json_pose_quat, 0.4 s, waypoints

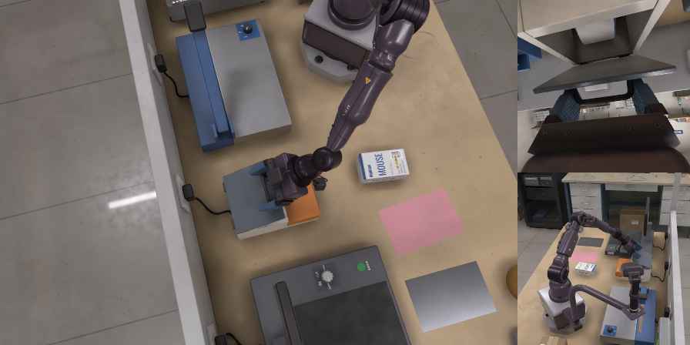R 549 44 985, 53 -53 -66, 71 70 1, 78. Camera 747 158 1879, -25 -15 -96, -50 86 -1
{"arm": {"position": [0.549, 0.044, 0.985], "rotation": [0.383, 0.352, 0.840, -0.156], "gripper": 0.078}}

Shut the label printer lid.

{"arm": {"position": [0.537, 0.058, 0.947], "rotation": [0.390, 0.347, 0.838, -0.159], "gripper": 0.075}}
